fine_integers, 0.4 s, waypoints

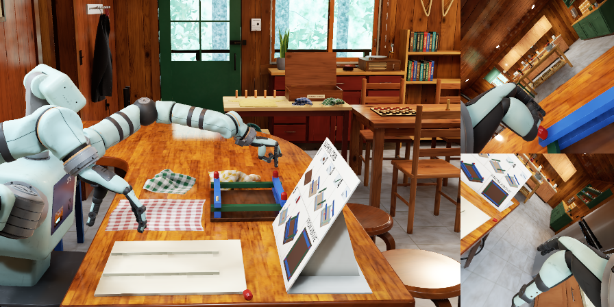R 361 -439 1242, 1 0 -100, 98 -17 1, 81, tips 13 -10 103, 18 89 104, 3 90 105. L 695 430 1117, 33 -2 -94, -92 -22 -32, 0, tips 18 -37 67, 14 -40 105, 6 -37 63. Base. Camera 596 -1439 1626, -3 97 -24, 100 3 0
36115,-43910,124209,24055,20163,78,8060,1260,-1035,10330,1783,8898,10428,339,8963,10528,69513,42978,111731,-22780,18283,-4035,0,1787,-3729,6743,1438,-4043,10470,558,-3673,6259,0,0,0

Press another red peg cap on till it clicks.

36146,-43919,124145,24058,20180,59,8060,1260,-1033,10330,1783,8898,10428,339,8963,10528,69319,46428,110222,-23043,17881,-3879,0,1781,-3723,6738,1417,-4024,10482,561,-3673,6249,-56,4,0
